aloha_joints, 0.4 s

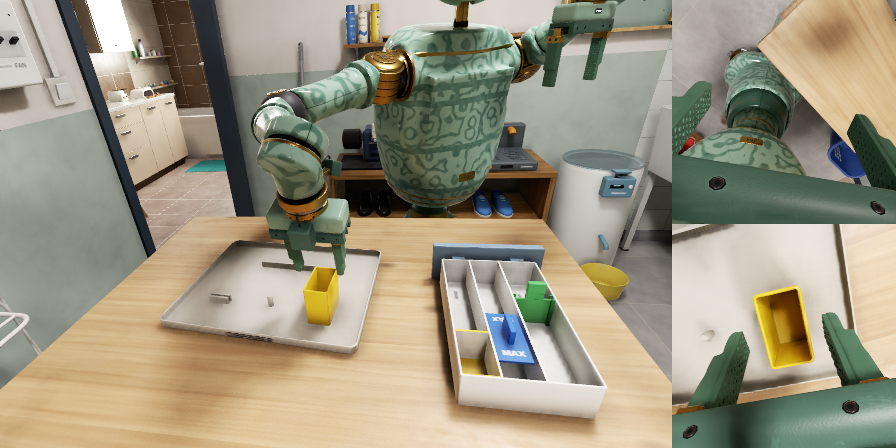R joints 74 74 -61 65 138 -132 -100, 418 -581 104, -19 17 -97, 66 75 0, 60. L joints 135 7 -96 86 162 -112 114, 411 -27 333, 0 0 -100, 0 -100 0, 110. Torso joints 305. Base. Camera 877 -757 424, -81 37 -45, 45 89 -7
[2.350, 0.117, -1.673, 1.502, 2.832, -1.949, 1.996, 1.00, 1.294, 1.287, -1.073, 1.132, 2.404, -2.301, -1.751, 0.54, 0.305, 0.000, 0.000, 0.000]

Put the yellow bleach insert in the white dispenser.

[2.349, 0.117, -1.673, 1.502, 2.832, -1.949, 1.996, 1.00, 1.214, 1.279, -1.062, 1.129, 2.336, -2.187, -1.830, 0.51, 0.305, 0.000, 0.000, 0.000]
